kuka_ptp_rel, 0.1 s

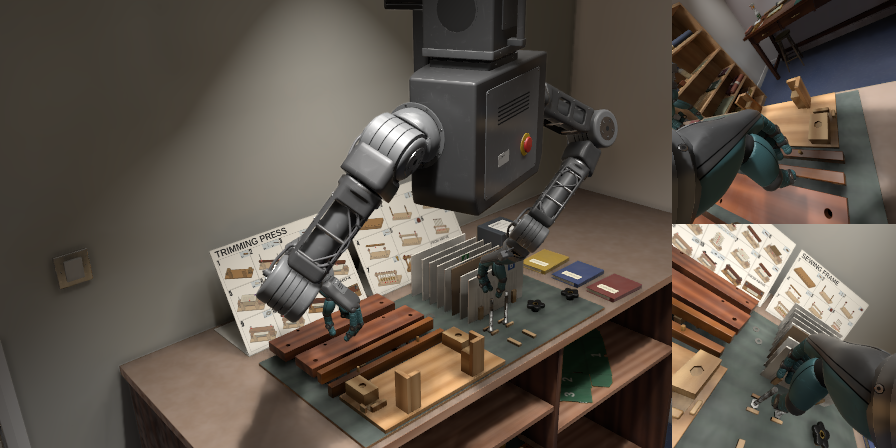R joints -44 59 -58 129 -54 -76 117, 58 -239 140, 0 0 -100, 93 -38 0, 24, tips 15 27 125, 23 66 125, 6 67 125, -10 40 66. L joints 23 40 -64 105 67 -88 -106, 277 141 141, 12 4 -99, 94 32 12, 23, tips 15 -28 124, 24 -66 125, 6 -65 125, -10 -40 66. Torso joints 757. Base. Camera -661 1316 1059, 57 -72 -39, -80 -60 -6

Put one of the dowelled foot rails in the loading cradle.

R: PTP_REL {A1 0.03, A2 -0.25, A3 -0.06, A4 -0.24, A5 -0.09, A6 0.08, A7 0.00}
R: GRIP(23.9)
L: PTP_REL {A1 0.06, A2 -3.23, A3 -3.82, A4 -1.12, A5 -3.93, A6 -0.15, A7 -1.84}
L: GRIP(22.7)
